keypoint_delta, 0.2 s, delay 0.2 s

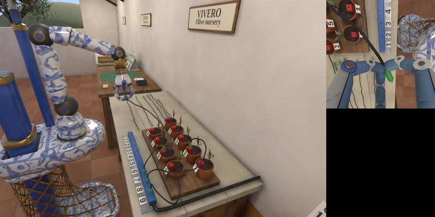R -197 392 877, 12 99 -11, -97 14 21, 1, tips 0 0 131, 12 9 131, -10 5 130. Base. Camera 680, 1 45 89, 100 -3 0

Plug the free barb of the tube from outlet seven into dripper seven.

R540454426524487472534490470t500510492i486490489m512494491 B500500500
